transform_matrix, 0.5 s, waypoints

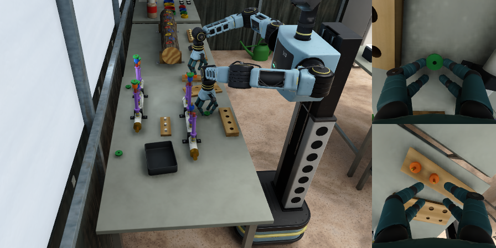R 417 -464 73, -1 0 -100, -87 -50 0, 37, tips 19 -26 131, 19 27 131, -19 26 131, -19 -27 131. L 409 -122 18, 0 0 -100, 97 26 0, 28, tips 19 23 131, 19 -21 130, -19 -18 130, -19 18 130. Base. Camera 637 1142 904, -8 -79 -61, -100 8 2
right matrix: 0.499 -0.867 -0.006 0.417 -0.867 -0.499 0.001 -0.464 -0.003 0.004 -1.000 0.073; gripper: 0.037; thumb: 0.019 -0.026 0.131; index: 0.019 0.027 0.131; middle: -0.019 0.026 0.131; ring: -0.019 -0.027 0.131
left matrix: -0.256 0.967 0.002 0.409 0.967 0.256 0.003 -0.122 0.003 0.002 -1.000 0.018; gripper: 0.028; thumb: 0.019 0.023 0.131; index: 0.019 -0.021 0.130; middle: -0.019 -0.018 0.130; ring: -0.019 0.018 0.130
base: 0.000 0.000 0.000

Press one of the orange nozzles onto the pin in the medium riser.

right matrix: 0.499 -0.867 -0.006 0.417 -0.867 -0.499 0.001 -0.464 -0.003 0.005 -1.000 0.073; thumb: 0.019 -0.027 0.131; middle: -0.019 0.027 0.131
left matrix: -0.256 0.967 0.001 0.408 0.967 0.256 0.003 -0.069 0.003 0.002 -1.000 0.089; gripper: 0.011; thumb: 0.019 0.016 0.129; index: 0.019 -0.009 0.127; middle: -0.019 -0.010 0.128; ring: -0.019 0.010 0.128
